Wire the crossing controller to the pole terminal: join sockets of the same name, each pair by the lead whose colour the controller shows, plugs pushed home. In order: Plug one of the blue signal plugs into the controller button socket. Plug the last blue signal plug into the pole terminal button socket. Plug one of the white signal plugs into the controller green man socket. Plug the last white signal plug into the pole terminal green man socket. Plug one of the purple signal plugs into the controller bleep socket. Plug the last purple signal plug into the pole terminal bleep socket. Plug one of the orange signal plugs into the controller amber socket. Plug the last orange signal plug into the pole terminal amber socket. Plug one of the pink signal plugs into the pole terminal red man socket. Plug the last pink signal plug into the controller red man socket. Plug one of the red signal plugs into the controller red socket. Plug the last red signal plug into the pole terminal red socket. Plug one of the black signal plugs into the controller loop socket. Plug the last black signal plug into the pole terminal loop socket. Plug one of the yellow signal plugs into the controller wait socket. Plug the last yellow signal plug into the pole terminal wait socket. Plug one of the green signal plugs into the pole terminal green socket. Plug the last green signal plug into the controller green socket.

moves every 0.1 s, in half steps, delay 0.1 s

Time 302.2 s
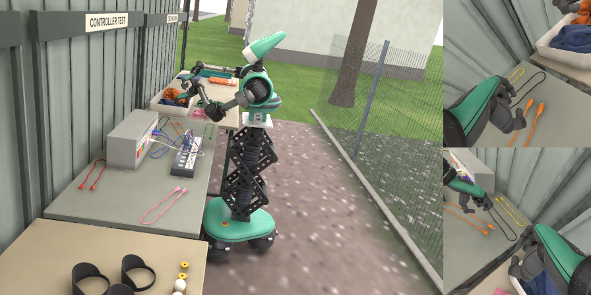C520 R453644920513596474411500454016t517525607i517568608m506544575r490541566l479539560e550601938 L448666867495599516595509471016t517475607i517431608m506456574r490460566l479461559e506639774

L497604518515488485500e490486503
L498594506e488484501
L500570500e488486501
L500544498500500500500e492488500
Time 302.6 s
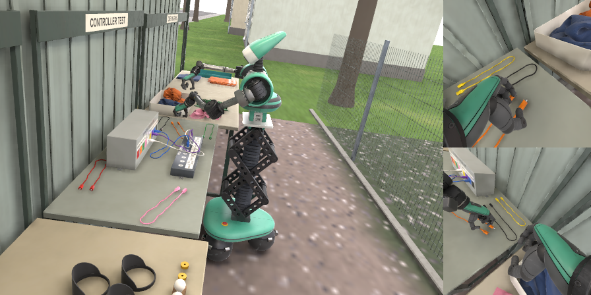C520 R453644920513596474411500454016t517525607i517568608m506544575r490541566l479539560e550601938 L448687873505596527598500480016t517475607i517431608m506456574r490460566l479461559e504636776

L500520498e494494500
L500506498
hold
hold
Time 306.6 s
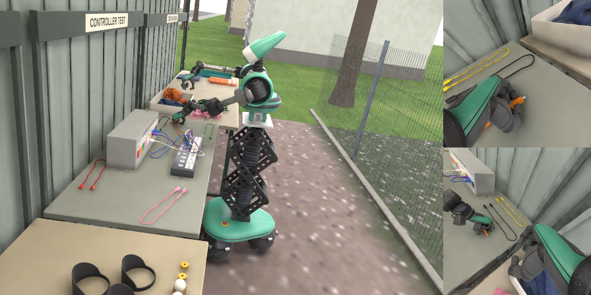C520 R453644920513596474411500454016t517525607i517568608m506544575r490541566l479539560e550601938 L445700874505596528597501478001t517465605i519442607m507456569r490460562l479461556e503634779

Lm500500497r500500497l500500498
hold
Lm500500497r500499497l500499498
hold
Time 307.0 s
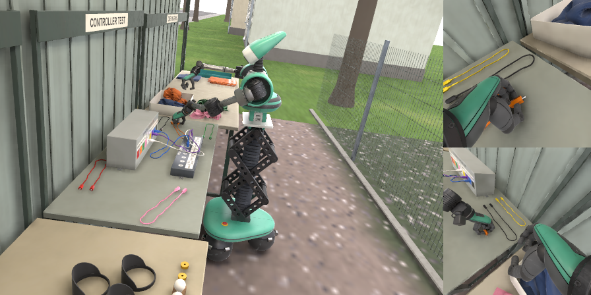C520 R453644920513596474411500454016t517525607i517568608m506544575r490541566l479539560e550601938 L445700874505596528597501478001t517465605i518441607m507456566r490460559l479461554e503634779

hold
Lm500499498r500499499l500499499
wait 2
L500486498r499499499l500499499
L500468498
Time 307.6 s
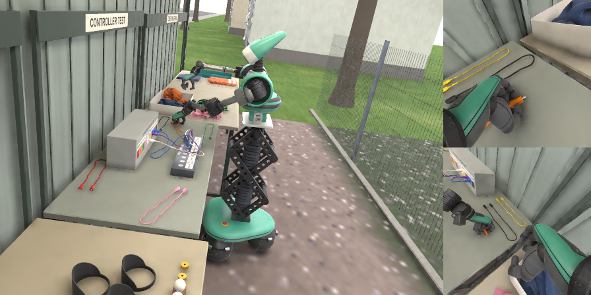C520 R453644920513596474411500454016t517525607i517568608m506544575r490541566l479539560e550601938 L445699874505596528597501478001t517465605i518441607m507455563r490458557l478459551e503633779

L500438494e474476471
L499414484500498500500e464460458
L498398460500486500500e463458444
L499396438500474498500e471466435
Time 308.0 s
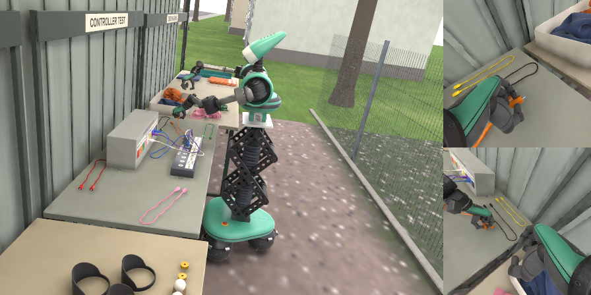C520 R453644920513596474411500454016t517525607i517568608m506544575r490541566l479539560e550601938 L445683870504596528598502482001t517465605i518441607m507455563r489458556l478458551e497627771

L500408416500466496500e478476429
L499422402500462494500e484484425
L498434392500460496500e492486422
L498446386500462496500e498488420
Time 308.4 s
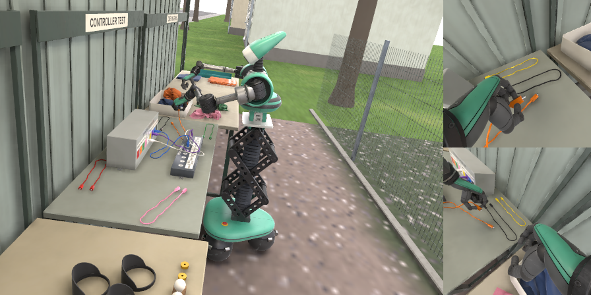C520 R453645920513596474411500454016t517525607i517568608m506544575r490541566l479539560e550601938 L445667851499596529600499508001t517465605i518441607m507455563r489458556l478458551e494623755

L498454380500466496500e504488418
L498462378500468496500e508490417
L498466376500468496500e514490417
L496472376498468496500e520490419
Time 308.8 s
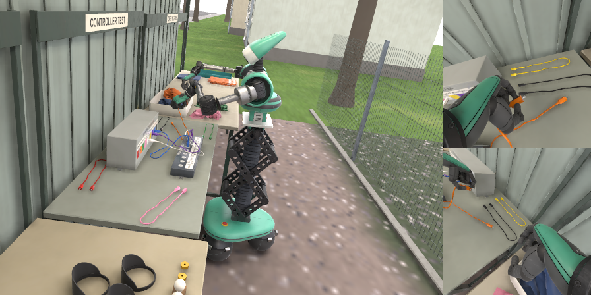C520 R453644920513596474411500454016t517525607i517568608m506544575r490541566l479539560e550601938 L444658826494595529595497531001t517465605i518441607m507455563r489458556l478458551e495621738

L496476374498470496500e526490419
L498480374500472496500e532488420
L498484374500472496500e538490420
L498486374498472496500e540484424
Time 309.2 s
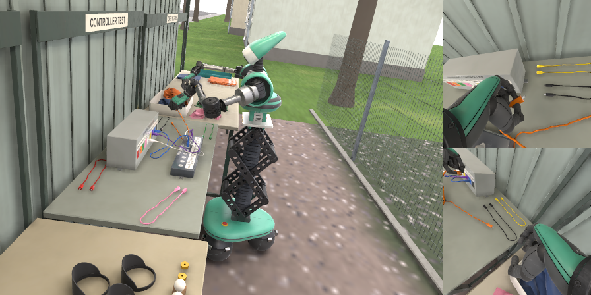C520 R453644920513596474411500454016t517525607i517568608m506544575r490541566l479539560e550601938 L443654804491596528588495548001t517465605i518441607m507455563r489458556l478458551e500620725

L498490374498472496500e544482428
L498492374500472496500e549480431
L498496374500472496500e553480435
L498498376500472496500e553480441
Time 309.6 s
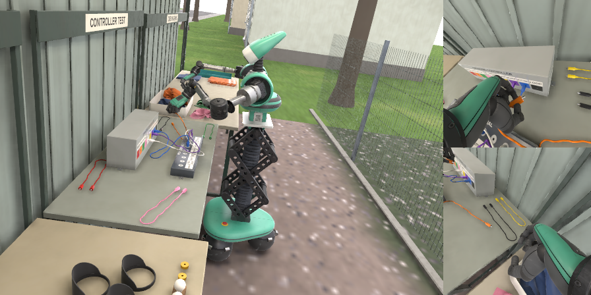C520 R453644920513596474411500454016t517525607i517568608m506544575r490541566l479539560e550601938 L442652777488596525576493564001t517465605i518441607m507455563r489458556l478458551e509616709

L498500376500472498500e553478447
L496504376498472498500e554484453
L496506376498470496500
L498508376500470496500
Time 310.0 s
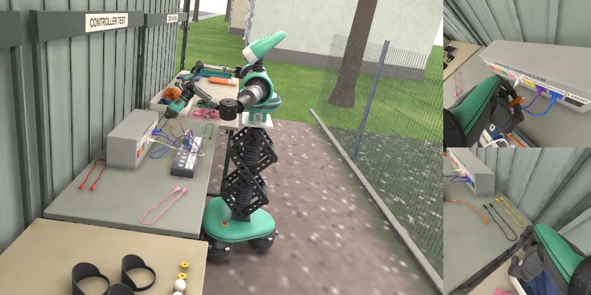C520 R453644920513596474411500454016t517525607i517568608m506544575r490541566l479539560e550601938 L441653751484596522561492579001t518465605i518442607m507455563r489458556l478458551e521612698

L498512376500470498500
L496516378498468498500
L496522378498466496500
L496526380500466496500
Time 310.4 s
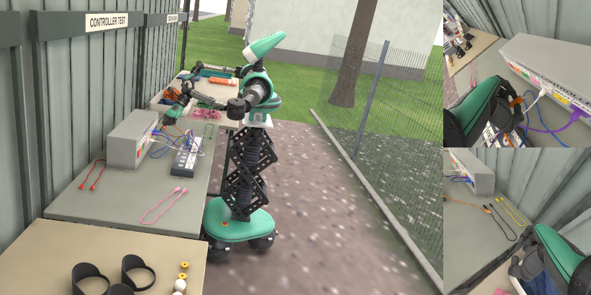C520 R454644920513596474411500454016t517525607i517568608m506544575r490541566l479539560e550601938 L440656725482597519542491590001t518465605i518442607m507455563r489458556l478458551e531609691

L498534382500462496500
L496542386500458496500
L497558394500456496500t503479488i505522484r500499500
L495572408500458498500e483516511
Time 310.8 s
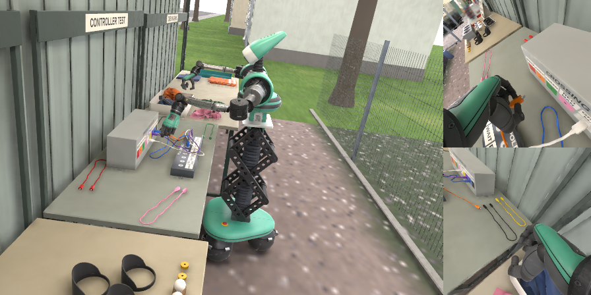C520 R454644920513596474411500454016t517525607i517568608m506544575r490541566l479539560e550601938 L439666698480597513511489599001t519464605i518442607m507455563r490458556l478458551e533609690

L489584440498472498500
L480584469
L476562493
L474528501
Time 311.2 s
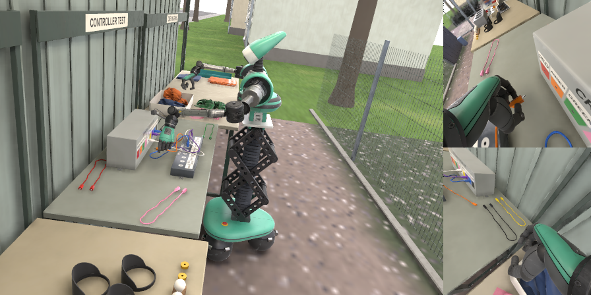C520 R453644920513596474411500454016t517525607i517568608m506544575r490541566l479539560e550601938 L437681688480597510498489599001t519465605i519442607m507455563r490457556l478458551e530613693

L480506505
L492500502
hold
hold
hold
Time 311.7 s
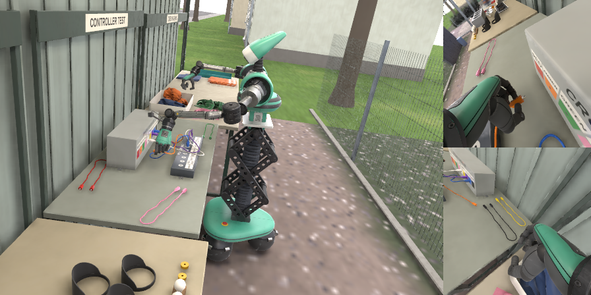C520 R453644920513596474411500454016t517525607i517568608m506544575r490541566l479539560e550601938 L434682689480597510498490599001t519465605i519442607m507455563r490457556l478458551e526616695

hold
hold
L488502501500504500500
L474504501500510500500
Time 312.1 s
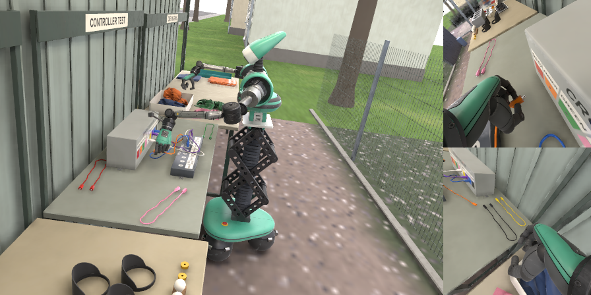C520 R453644920513596474411500454016t517525607i517568608m506544575r490541566l479539560e550601938 L434683689480597510498490599001t518465605i519442607m507455563r490457556l478458551e526616695

L462504502498514498500
L460504502498512498500
L464504502498508500500
L474502501498504500500
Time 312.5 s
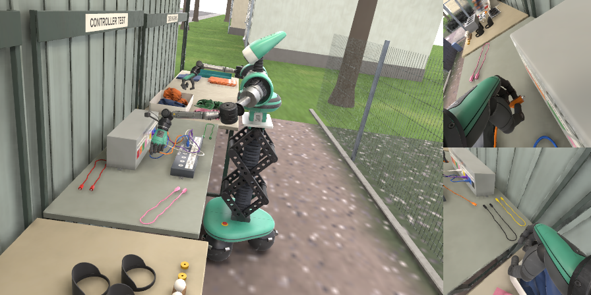C520 R453644920513596474411500454016t517525607i517568608m506544575r490541566l479539560e550601938 L426684689482598511507490599001t518465605i519442607m507455563r490457556l478458551e520618700

hold
hold
hold
L500500500i505522483
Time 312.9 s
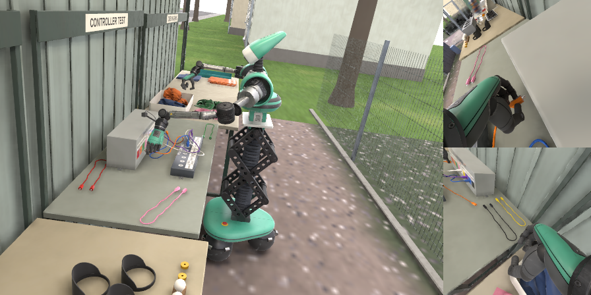C520 R453644920513596474411500454016t517525607i517568608m506544575r490541566l479539560e550601938 L423684689482598510508491599001t518465605i519442607m507455563r490457556l478458551e519618701

hold
hold
L496498500
L490498501502502498500
L484498501
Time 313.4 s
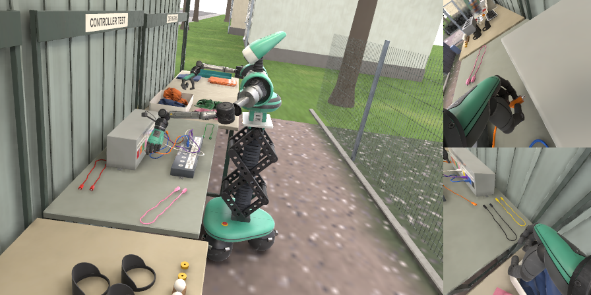C520 R453644920513596474411500454016t517525607i517568608m506544575r490541566l479539560e550601938 L423684689482598510508491599001t518465605i519442607m507455563r490457556l478458551e519618702

L482498501500502498500
L484498501
L488498501
L490498501
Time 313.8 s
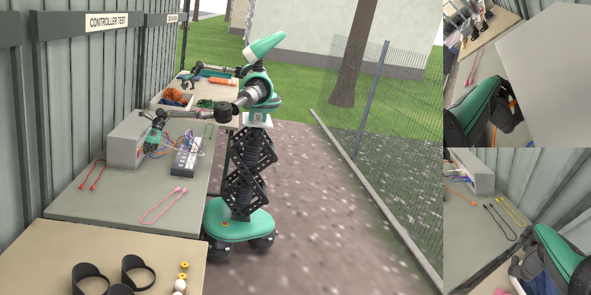C520 R453644920513596474411500454016t517525607i517568608m506544575r490541566l479539560e550601938 L419684689483598511509491599001t518465605i519442607m507455563r490457556l478458551e515619705

L488498503
L486498505
L482498505
L476498507
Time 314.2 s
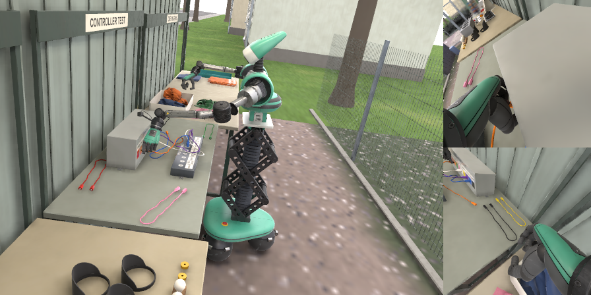C520 R454644920513596474411500454016t517525607i517568608m506544575r490541566l479539560e550601938 L418683689483598511509491599001t517465605i518442607m507455563r490457556l478458551e513619707

L474498509
L473498511
L473500513t505479486i505522484
L473498515
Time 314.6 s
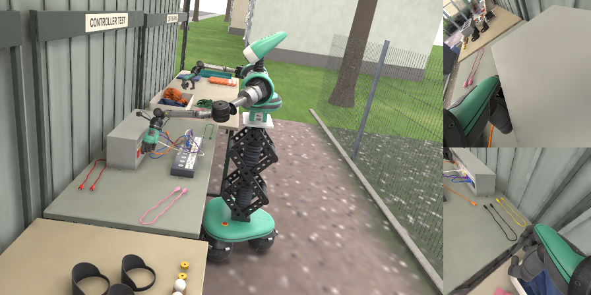C520 R454644920513596474411500454016t517525607i517568608m506544575r490541566l479539560e550601938 L417683689483598510508491599001t514464605i518442607m507455563r490457556l478458551e511619709

L475498515
hold
hold
L475500519
L475500523
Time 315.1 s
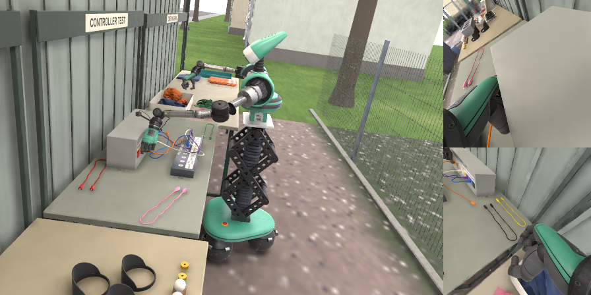C520 R454644920513596474411500454016t517525607i517568608m506544575r490541566l479539560e550601938 L416683689483598510507491599000t512463604i518441607m507455563r490457556l478458551e510619710

L473500525
L475500527
L475502523
L475502519
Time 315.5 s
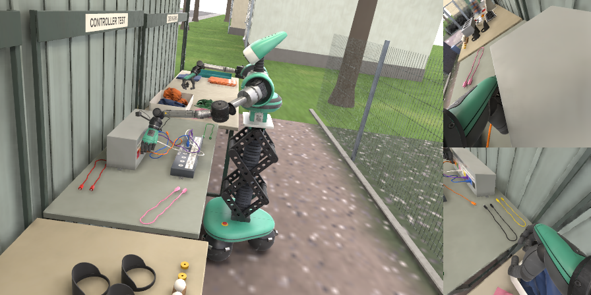C520 R454644920513596474411500454016t517525607i517568608m506544575r490541566l479539560e550601938 L416684689483598510507491599000t512462603i518440607m507455563r490457556l478458551e510619710

L479500513
L479496513t507482489
L479494515
L479492519
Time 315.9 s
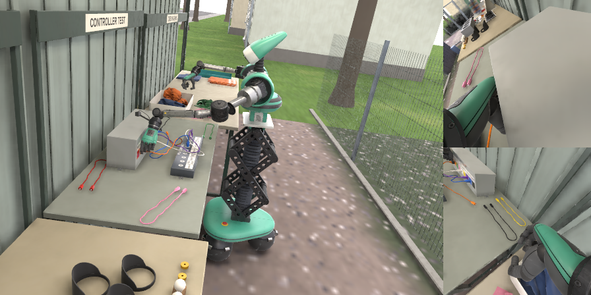C520 R454644920513596474411500454016t517525607i517568608m506544575r490541566l479539560e550601938 L416684690483598510507491599000t513462603i518440607m507455563r490457556l478458551e510619710

L479496519
L479498519
hold
hold
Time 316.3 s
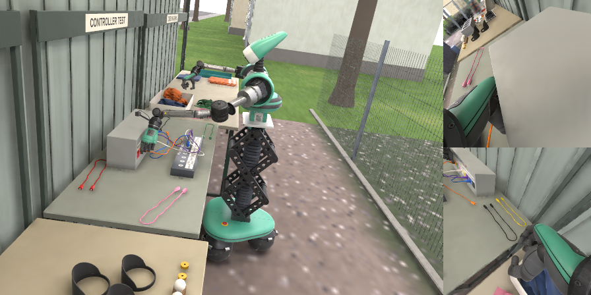C520 R454644920513596474411500454016t517525607i517568608m506544575r490541566l479539560e550601938 L416684690483598510507491599000t513462603i518440608m507455563r490457556l478458551e510619710

L479498517
hold
L483498515t505485493i504519488
L492498508t502495498i501508497
L504498502t500501500i500501500
L504500500i500500499
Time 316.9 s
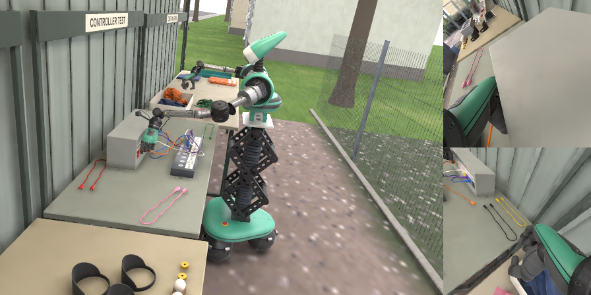C520 R454644920513596474411500455016t517525607i517568608m506544575r490541566l479539560e550601938 L416683690483598510508491599001t513463604i518439608m507455563r490457556l478458551e511619709

Lt500502500i500500499
L502500502t500502499i500499499
Lt500506500i499496499m500501502r500501501l500501501
Lt502507502m500501506r500500503l500500503
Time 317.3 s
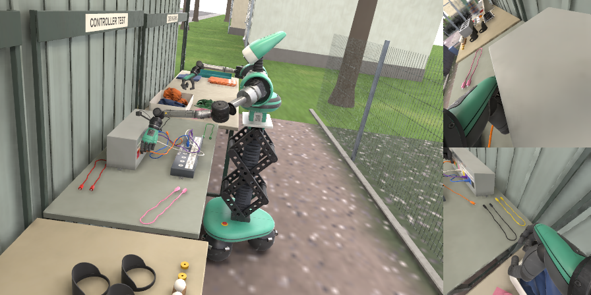C520 R454644920513596474411500455016t517525607i517568608m506544575r490541566l479539560e550601938 L416683690483598511509491599006t513467603i518436608m507455563r490457556l478458551e512619708

Lt503505503i500497500m500502507r500502506l500501504
Lt503502502i500499500m500501507r500501503l501502506
Lt502501501m500500505r501503504
L500498500m500499504r500502503l501500502
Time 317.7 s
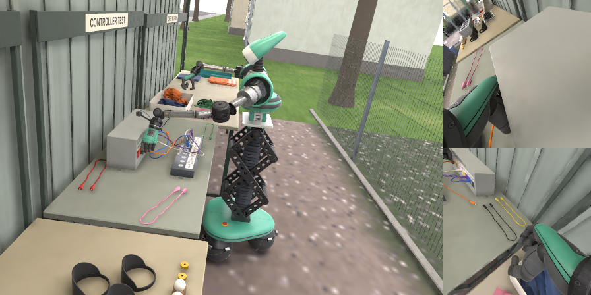C520 R453644920513596474411500454016t517525607i517568608m506544575r490541566l479539560e550601938 L416683690483598511509491599011t516472606i517433608m507457572r490459562l478460557e512619708

L502486500r500501503l500500502e502488492
L508468502t501500500m499500502r500500502
L520438505500502500500
L531416516500506500500r500499501l501501501
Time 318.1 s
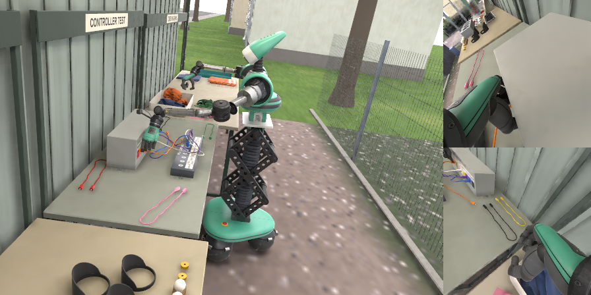C520 R453644920513596474411500454016t517525607i517568608m506544575r490541566l479539560e550601938 L418677690483598511510491599012t517472606i517433607m506457574r490461565l478460559e514616704

L542408540500516502500r500499501
L546414568500528504500
L545430594500536504500
L540444608500536502500
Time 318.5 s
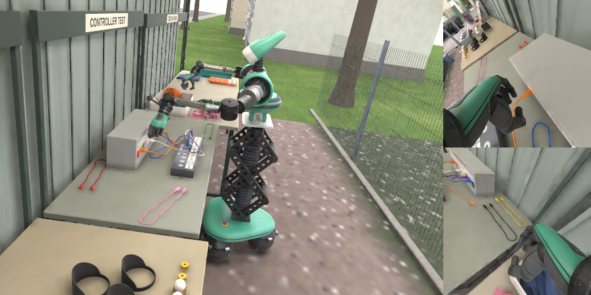C520 R454644920513596474411500454016t517525607i517568608m506544575r490541566l479539560e550601938 L427660703482598513526492596012t517472606i517433607m506457574r490460566l479461560e524611695

L536458616500534502500e513484489
L532470620500532502500t500502500i500499500e500490498
L528478625502530504500
L525486627502528502500
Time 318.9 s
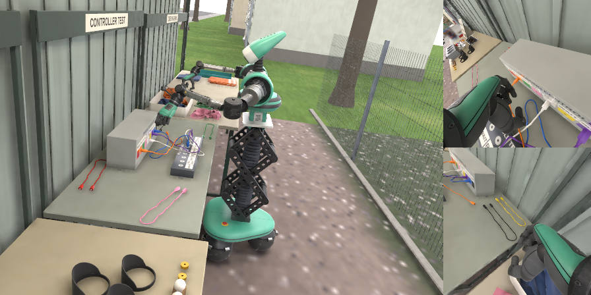C520 R453645920513596474411500454016t517525607i517568608m506544575r490541566l479539560e550601938 L434653728483597517548493588014t517474606i518433608m506457574r490460566l479461560e525609694

L521492627500528502500
L519498627500528502500
L517506627500528504500e460518534
L515510627502528504500
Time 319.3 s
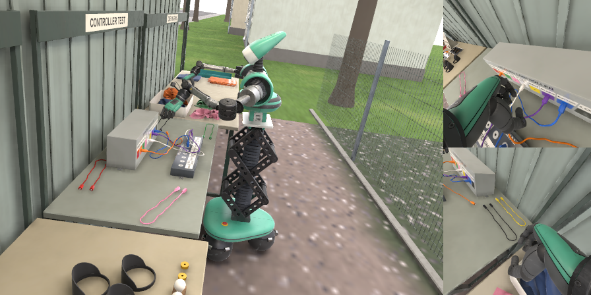C520 R453644920513596474411500454016t517525607i517568608m506544575r490541566l479539560e550601938 L438652751485597519562494578014t518474606i518432608m506457574r490460566l479461560e520612698

L512516626500528504500
L508524624500528502500
L504534622500528502500
L502542620502530504500e461526560
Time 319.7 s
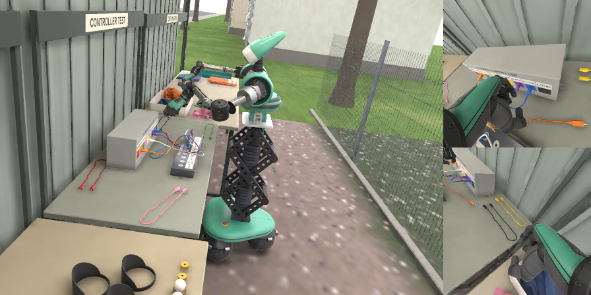C520 R453644920513596474411500454016t517525607i517568608m506544575r490541566l479539560e550601938 L440656778487597522577496564014t518474606i518432608m506457574r490460566l479461560e511618708

L496554614502532506500e469524558
L489564607500532506500
L483580591500532504500
L478596571500530504500
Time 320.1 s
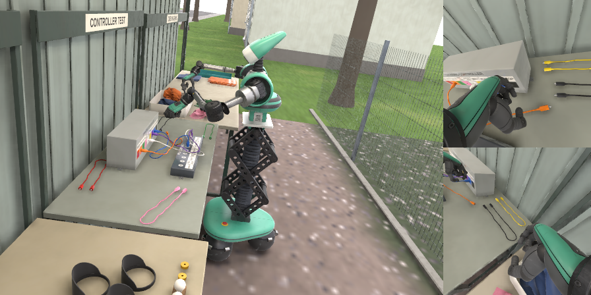C520 R453644920513596474411500454016t517525607i517568608m506544575r490541566l479539560e550601938 L439668801489596524589499545014t518474606i518432608m506457574r490460566l479461560e504623721

L476604543502518504500e500534536
L481600521502506502500e504530530
L488576505
L496550498
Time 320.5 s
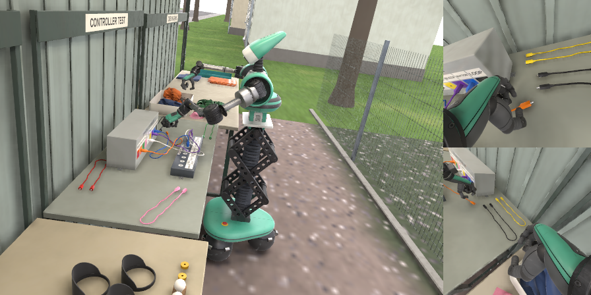C520 R453644920513596474411500454016t517525607i517568608m506544575r490541566l479539560e550601938 L435690810491596526594499534014t518474606i518432608m506457574r490460566l479461560e503632731

L498524496
hold
hold
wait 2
L498504502500504500500
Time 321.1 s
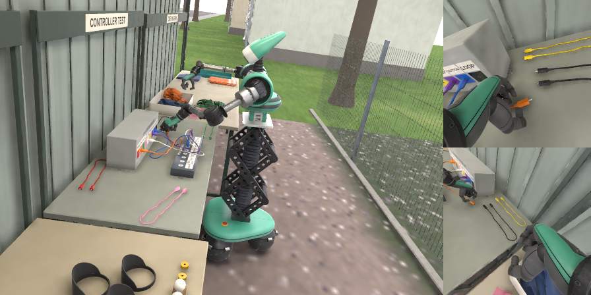C520 R453644920513596474411500454016t517525607i517568608m506544575r490541566l479539560e550601938 L434693810491596526594500535014t518474606i518432608m506457574r490460566l479461560e504633731

L494510504500506502500
L492516504500508502500
L492520506500508502500
L494522504
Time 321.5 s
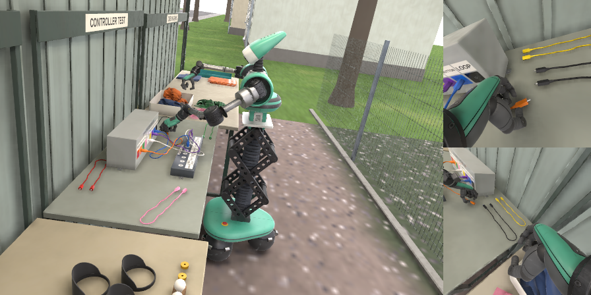C520 R453644920513596474411500454016t517525607i517568608m506544575r490541566l479539560e550601938 L433695811491596526595501531014t518474606i518432608m506457574r490460566l479461560e504634732

L498522502
L498518500
L500514500t500497500i500503500
Lt500495500i500505500
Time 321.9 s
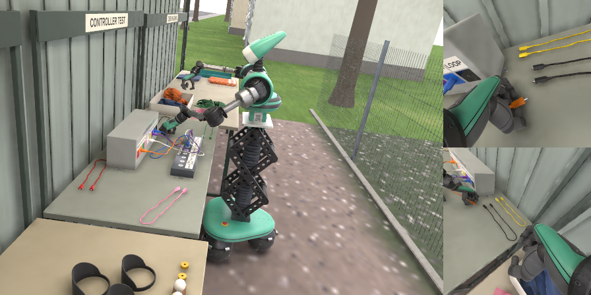C520 R453644920513596474411500454016t517525607i517568608m506544575r490541566l479539560e550601938 L432699811491596527596501529014t518474606i518432608m506457574r490460566l479461560e504635733

hold
Li501505500
Lt500498500i501505500
Li501505500
